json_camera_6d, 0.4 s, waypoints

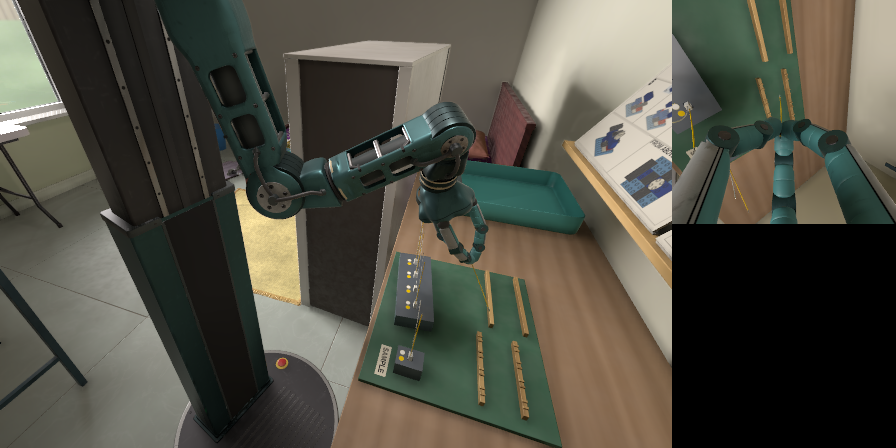R 244 57 570, 48 84 25, 37 6 -93, 0, tips 0 -11 153, 4 2 152, -3 2 152. Base. Camera 572, 2 -83 -55
{"arm": {"position": [0.244, 0.057, 0.570], "rotation": [0.795, -0.540, 0.278, 0.366, 0.060, -0.929], "gripper": 0.000, "thumb": [0.000, -0.011, 0.153], "index": [0.004, 0.002, 0.152], "middle": [-0.003, 0.002, 0.152]}, "base": [0.000, 0.000, 0.000]}

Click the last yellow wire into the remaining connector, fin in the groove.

{"arm": {"position": [0.208, 0.044, 0.601], "rotation": [0.970, -0.179, -0.162, -0.091, 0.351, -0.932], "gripper": 0.000, "thumb": [0.000, -0.005, 0.150], "index": [-0.005, -0.003, 0.147], "middle": [0.005, -0.003, 0.147]}, "base": [0.000, 0.000, 0.000]}
